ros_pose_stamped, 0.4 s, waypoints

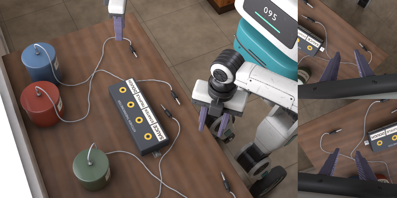R 439 -349 184, 4 -3 -100, 61 79 0, 47. L 429 127 200, 4 3 -100, -60 80 0, 42. Camera 849 465 1110, -30 -47 -83, -83 55 -1
right_pose: {position: {x: 0.4394, y: -0.3485, z: 0.1838}, orientation: {x: 0.322, y: 0.946, z: -0.009, w: 0.022}}
right_gripper: {position: 0.0467}
left_pose: {position: {x: 0.4291, y: 0.1274, z: 0.2003}, orientation: {x: -0.317, y: 0.948, z: 0.008, w: 0.023}}
left_gripper: {position: 0.0416}

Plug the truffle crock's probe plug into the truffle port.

right_pose: {position: {x: 0.4223, y: -0.3588, z: 0.1628}, orientation: {x: 0.675, y: 0.736, z: -0.038, w: 0.041}}
right_gripper: {position: 0.0418}
left_pose: {position: {x: 0.4283, y: 0.1576, z: 0.1775}, orientation: {x: -0.666, y: 0.744, z: 0.040, w: 0.041}}
